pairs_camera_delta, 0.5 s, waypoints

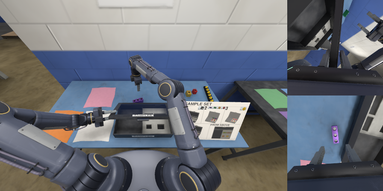R -51 -70 775, 0 66 75, 32 71 -62, 59. L -189 122 627, 90 -11 41, -1 -97 -24, 27. Base. Head 0 49. Camera 748, 0 -66 -75

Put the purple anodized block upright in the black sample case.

R: position x=+0 y=+54 z=+63 rotation rx=+0.1 ry=-0.1 rz=+0.0 | L: position x=+0 y=+0 z=-1 rotation rx=-0.1 ry=+0.0 rz=+0.1 grip=-1 | base forward=+0 left=+0 turn_left=+0.0 | head pan=-0.1 tilt=+0.0
